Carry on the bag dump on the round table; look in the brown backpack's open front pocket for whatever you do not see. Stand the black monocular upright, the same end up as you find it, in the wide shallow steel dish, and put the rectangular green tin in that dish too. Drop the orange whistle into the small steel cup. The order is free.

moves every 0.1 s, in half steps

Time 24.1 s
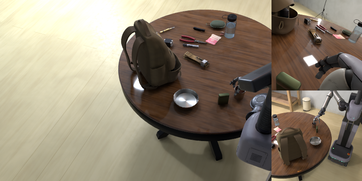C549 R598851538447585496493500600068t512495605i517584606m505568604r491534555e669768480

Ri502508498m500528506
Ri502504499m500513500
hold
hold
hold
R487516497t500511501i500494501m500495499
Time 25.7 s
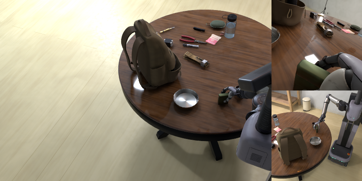C549 R586870537447585496493500600038t513515604i520566605m505566605r491534555e667788493

Rt500499500i500499500m500499500
Rr500500501
hold
Rt500508500i500492500m500492500
Rt500511500i500488500m500488500
Rt500511500i500488500m500488500
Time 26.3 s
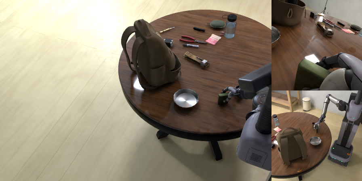C549 R586870537447585496493500600031t513518604i520561605m505562605r491534556e666788493

Rt500510500i500489500m500489500
Rt500499500i500499500m500499500
Rt501505498i499497498m500498498r500500499
Rt501512496i499495498m500496497r500500497
Rt502516495i499493498m499494497
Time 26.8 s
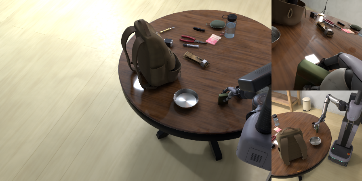C549 R586870537447585496493500600018t513523604i520554605m506554605r491534555e666788493

Ri499493498
Rt501515496i499492498m499493498r500500498
R498490500r500500498
R500472500r500500498
R494450500
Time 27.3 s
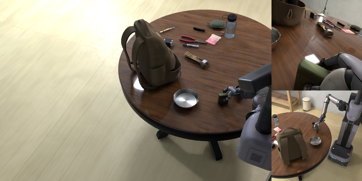C549 R586869537447585496493500600017t512524604i520554606m505554605r491534551e667787493

R485428498r500500498
R460422498500506502500
R425432498500514502500
R392452497500522500500i499492497r500501498
R371470498500526500500
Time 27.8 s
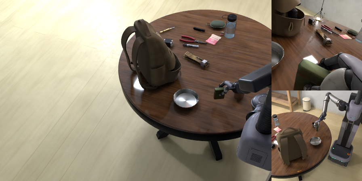C549 R577856537447585499499500600017t512524604i520553606m505554605r491534549e663782497

R363482496500528500500
R358488495502530500500
R358490495502530500500m500493497r500501499
R360492494502530500500
R369496494502528500500
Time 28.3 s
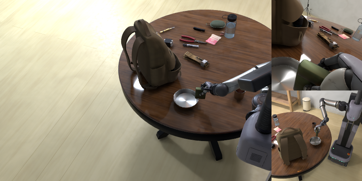C549 R549854537448585510519500598017t512524604i520553605m505554605r491536547e637792519

R381502493500522500500
R403510494500516500500
R431520495
R456522497
hold
